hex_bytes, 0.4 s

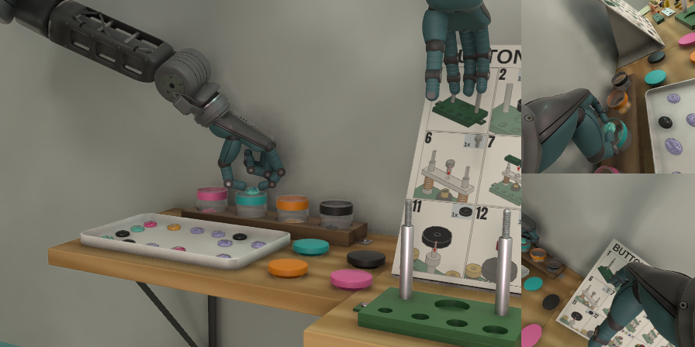R 228 61 958, 0 100 0, 49 0 87, 96, tips 15 -12 123, 21 106 124, 4 106 125, -13 107 122. L -12 252 1259, 4 100 6, -100 4 -1, 8, tips 18 -30 107, 18 -62 108, 6 -44 64, -10 -42 57. Camera 312, 0 17 98, 100 0 0

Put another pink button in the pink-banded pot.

8008008008008008000008008008008008008008008008008008008007FF801800800800800C9F7F184B8057F779A80080080885A800805844
